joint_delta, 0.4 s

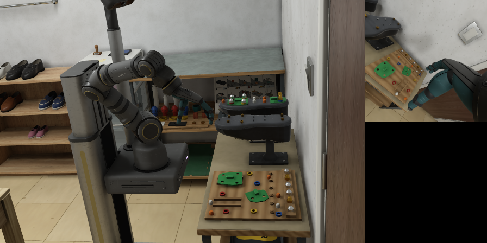R joints -33 -41 -59 96 -18 72 -29, 296 -257 294, 0 0 -100, 100 0 0, 81, tips 13 -10 103, 18 89 104, 3 90 105. Torso joints 406. Base. Camera 515 -1448 790, -20 90 -38, 98 17 -11

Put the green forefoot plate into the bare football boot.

R477498506518510492488485t500511501i500488501m500488500 B500500500
